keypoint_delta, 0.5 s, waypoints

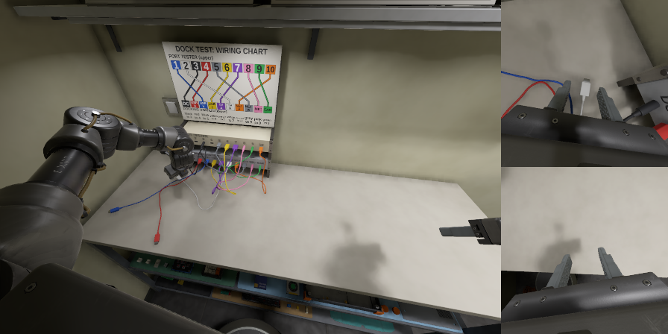R 504 408 207, -2 90 43, 100 -1 6, 50. L -349 604 596, -43 82 39, 67 0 74, 50. Base. Camera 652, 0 69 73, 100 0 0

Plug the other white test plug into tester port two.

R500500500 L500529508489504479519504508 B500500500
